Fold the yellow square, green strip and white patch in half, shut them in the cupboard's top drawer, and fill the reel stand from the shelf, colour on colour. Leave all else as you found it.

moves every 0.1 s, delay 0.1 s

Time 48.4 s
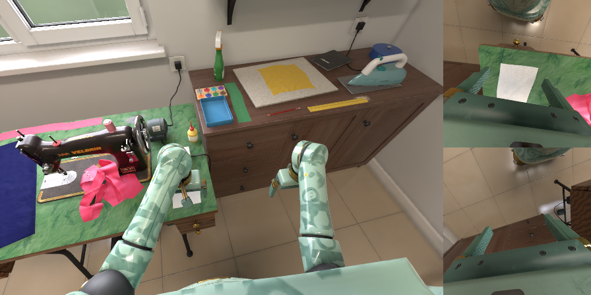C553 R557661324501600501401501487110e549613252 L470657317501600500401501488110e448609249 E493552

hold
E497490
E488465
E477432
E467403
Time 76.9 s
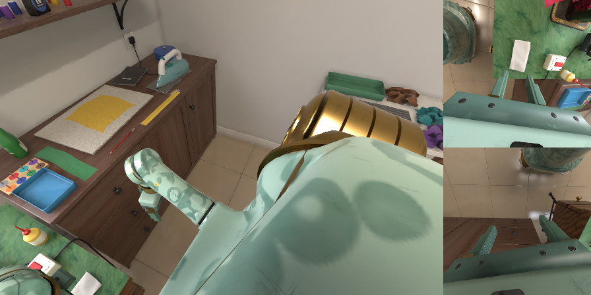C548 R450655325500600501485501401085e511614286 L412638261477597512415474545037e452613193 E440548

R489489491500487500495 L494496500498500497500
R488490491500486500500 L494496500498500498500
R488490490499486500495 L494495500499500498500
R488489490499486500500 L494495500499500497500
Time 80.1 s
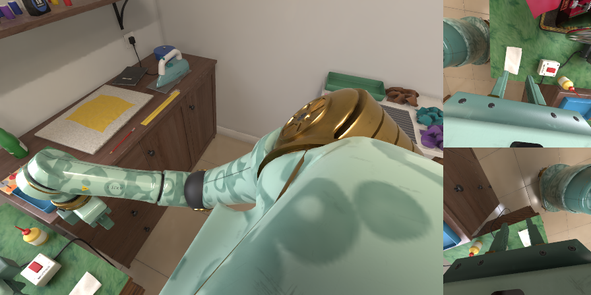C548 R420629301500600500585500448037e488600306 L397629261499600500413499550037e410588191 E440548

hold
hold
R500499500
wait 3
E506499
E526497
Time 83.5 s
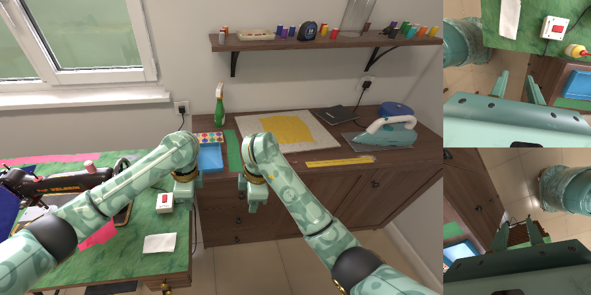C542 R521631332500600500500500400037e561602276 L476631332500600500500500600037e422590286 E500542

B520438500
B518442500
B516448500
B514455500
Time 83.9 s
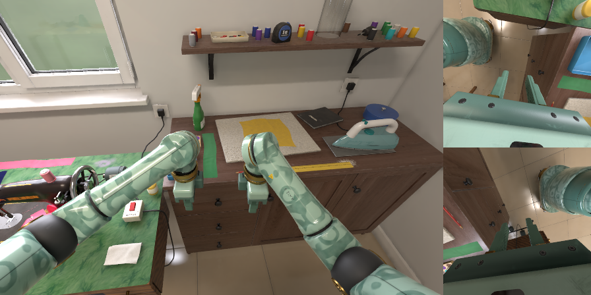C542 R521631332500600499500499400037e560602276 L476631332500600500500500600037e421590286 E500542

B511463500
B508472500
B505482500
hold
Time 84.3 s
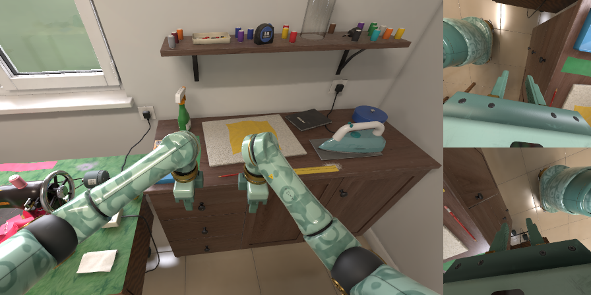C542 R521631332499600499500499400037e560602276 L476631332500600500500500600037e421590286 E500542

B502498500
B503498500
B505496501
B508495501
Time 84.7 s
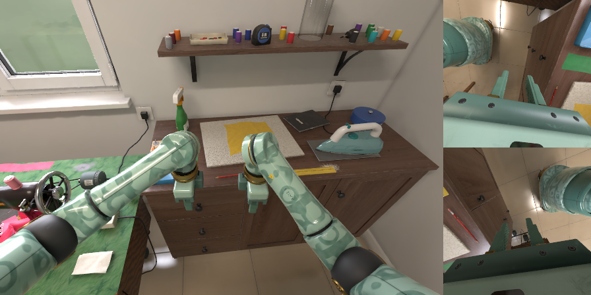C542 R522631332500600500500500400037e561602276 L477631332500600500500500600037e422590286 E500542

B510493502
B512492503
B514490503
B516488503
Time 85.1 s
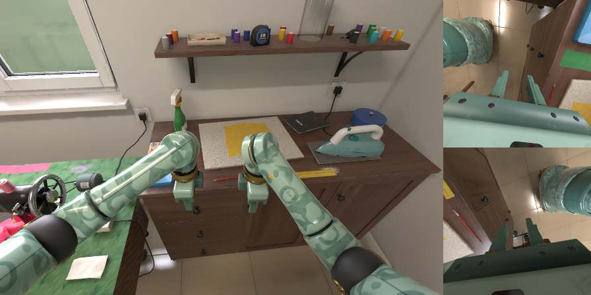C542 R521631332500600500500500400037e561602276 L476631332500600500500500600037e421590286 E500542

B518487503
B520486503
B522485504
B523484505
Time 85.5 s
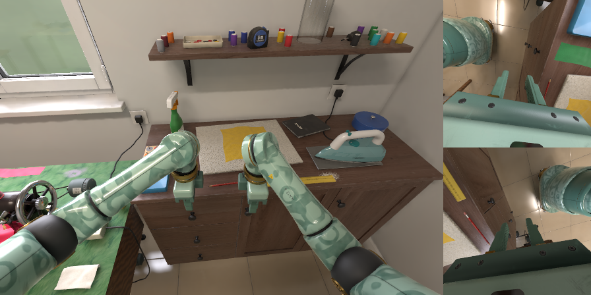C542 R521631332500600500500500400037e561602276 L476631332500600500500500600037e421590286 E500542

B524483505
B525482504
B527481505
B528481505
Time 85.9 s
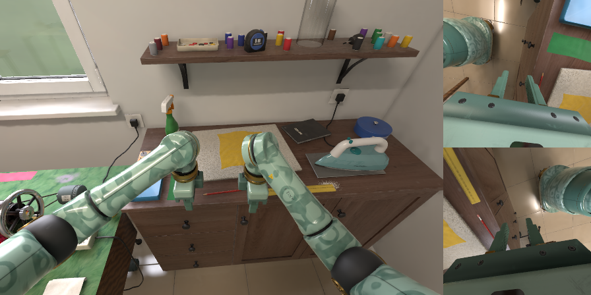C542 R521631332500600500500500400037e561602276 L476631332500600500500500600037e421590286 E500542

B528480505
B528480505
B528480506
B529479506
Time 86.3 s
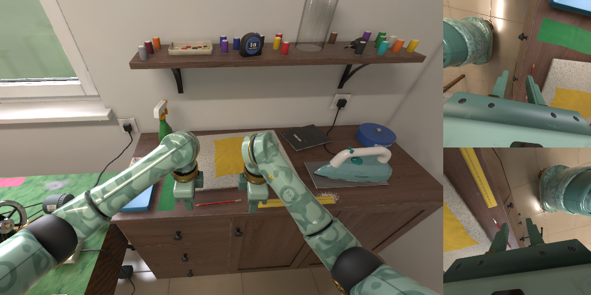C542 R521631332500600500500500400037e560602276 L476631332500600500500500600037e421590286 E500542

B529479505
B528480505
B528480505
B527481505
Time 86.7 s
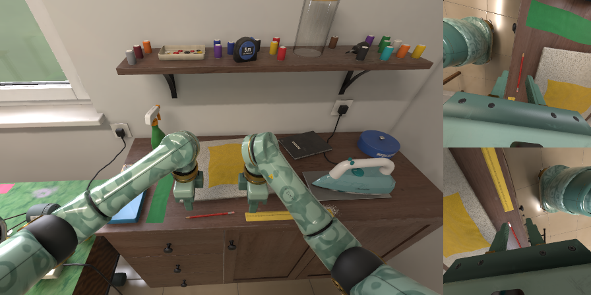C542 R521631332500600500500500400037e560602276 L476631332500600500500500600037e421590286 E500542

B527481505
B525482505
B524483505
B523484504
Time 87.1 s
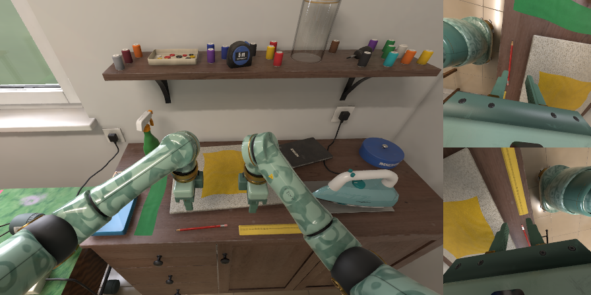C542 R521631332500600499500499400037e560602276 L476631332500600500500500600037e421590286 E500542

B521485504
B520486504
B518487503
L500499499 B516488503
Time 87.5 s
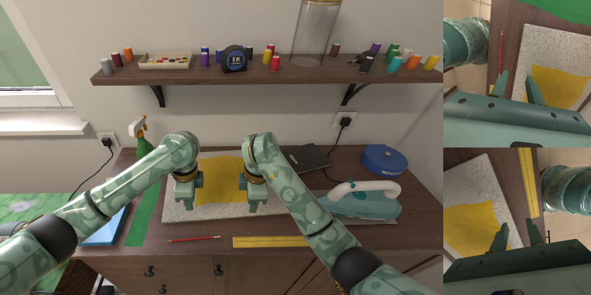C542 R521631332500600500500500400037e560602276 L476631332500600500500500600037e421590286 E500542

B514490503
B512492502
B510493502
B508494502
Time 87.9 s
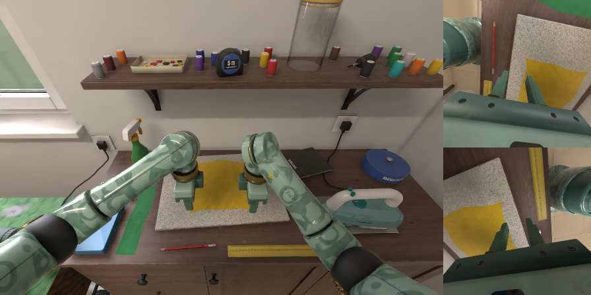C542 R521631332500600500500500400037e560602276 L476631332500600500500500600037e421590286 E500542

B505496501
B503498500
hold
hold
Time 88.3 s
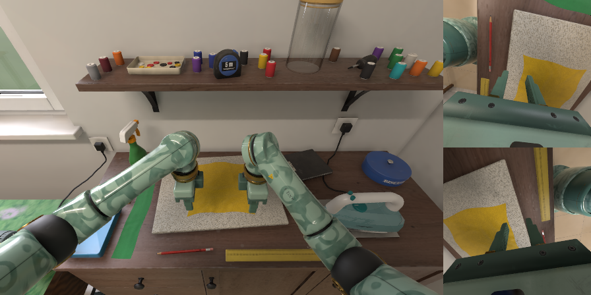C542 R521631332500600500500500400037e560602276 L476631332500600500500500600037e421590286 E500542

hold
hold
B503500500
B508500500
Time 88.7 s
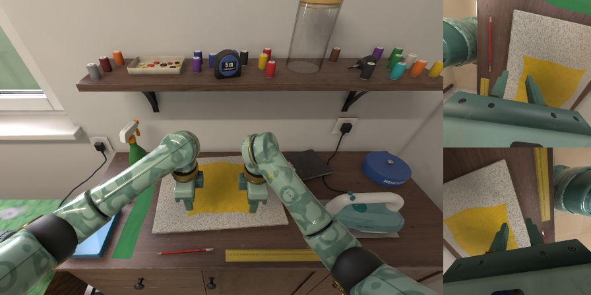C542 R521631332500600500500500400037e560602276 L476631332500600500500500600037e421590286 E500542

B514500500
B518500500
B519500500
B517500500
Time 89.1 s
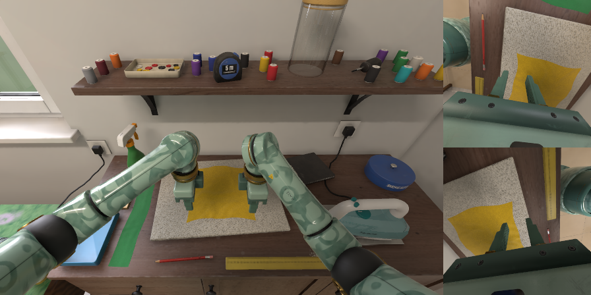C542 R521631332500600500500500400037e560602275 L476631332500600500500500600037e421590285 E500542

B513500500
B507500500
hold
hold
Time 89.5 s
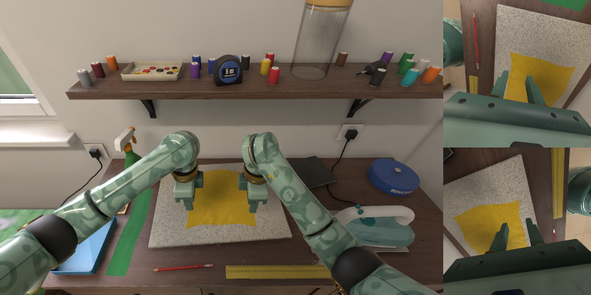C542 R521631332500600499500499400037e560601276 L476631332500600500500500600037e421590286 E500542

hold
hold
hold
R500499499 L500499499
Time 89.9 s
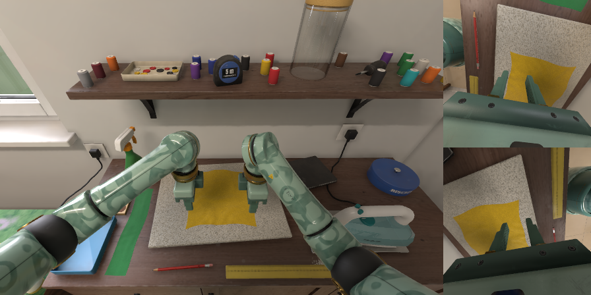C542 R521631332500600500500500400037e560602276 L476631332500600500500500600037e421590286 E500542

R500498499e504502504 L500498499e499502503
Re507504508 Le497504505
Re509505510 Le496505507
Re512505513 Le495506509
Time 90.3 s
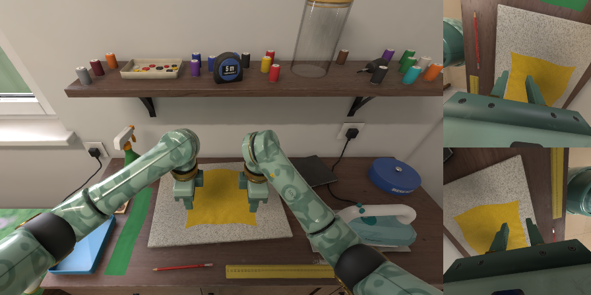C542 R521628331500600500500500400037e562600277 L476628331500600501500499600037e421588286 E500542

R500499500e516504517 L500498500e495507511
Re518503520 Le494507512
Re518502520 Le494506513
R501499500e516502519 Le494505513
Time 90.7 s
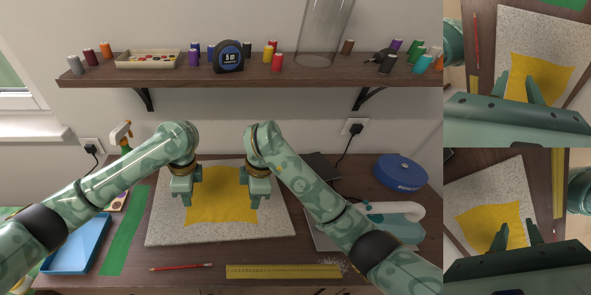C542 R521620329500600500500500400037e568594281 L476620329500600501500499600037e418584288 E500542

Re514502518 Le494504513
Re512502516 Le494504512
Re509502514 L501500500e495503511
R500500500e507501511 Le496502509
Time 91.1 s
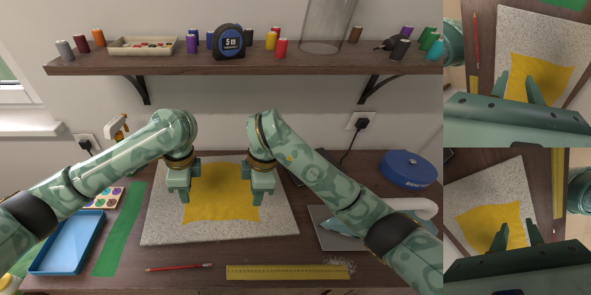C542 R521612326500600500500500400037e574587286 L476612326500600501500499600037e416577291 E500542

Re505501509 Le497502507
R500500499 L500500499
hold
hold
